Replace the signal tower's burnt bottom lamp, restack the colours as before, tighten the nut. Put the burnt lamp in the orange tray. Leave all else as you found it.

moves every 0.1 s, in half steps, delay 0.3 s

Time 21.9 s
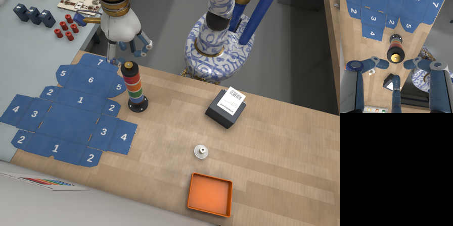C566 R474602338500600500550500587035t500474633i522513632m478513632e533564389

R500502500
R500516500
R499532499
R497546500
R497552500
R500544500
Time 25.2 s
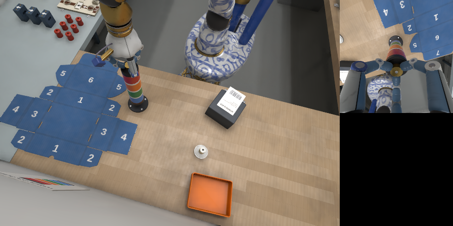C566 R473615338500600500454500589020t500483631i516509632m484509632e534562392

R499500499501458499500t500512492i483490486m518491487
R497500500501426499500t500509494i485492489m515493490
R497500500501402499500t500508495i487493491m513494491
R499500499500388500500t500504497i492495495m509497495
R499500499500386500500i493496495m508497495
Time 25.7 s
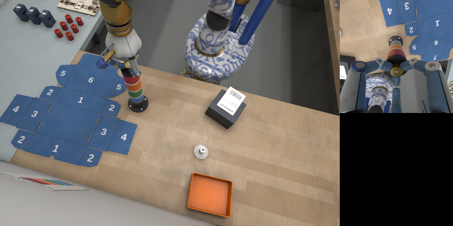C566 R473615338500600500441500581020t500483632i516509632m484509632e533562393

R499500499503386500500
R499500499503386500500
R499500499501384499500
R499500499501384499500
R499500499501386499500
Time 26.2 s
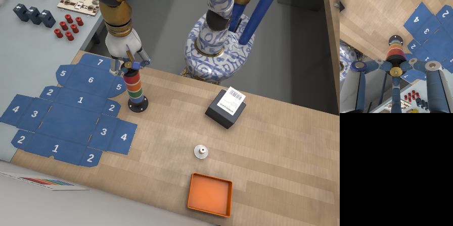C566 R473615338500600500400500496020t500482631i515508632m484509632e531561395

R499500499501386499500
R499500499501386499500
R499500499501386501500
R499500499500386500500
R499500499501384499500
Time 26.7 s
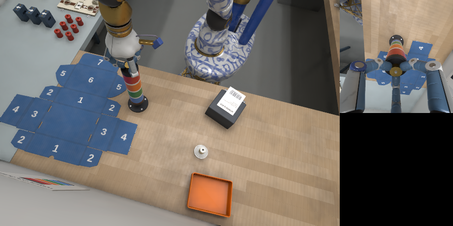C566 R473615338500600500454500411020t500481632i516508631m484509631e529562397

R499500499503384500500
R499500499503386500500
R499500499501386499500
R499500499501386499500
R499500499500386500500
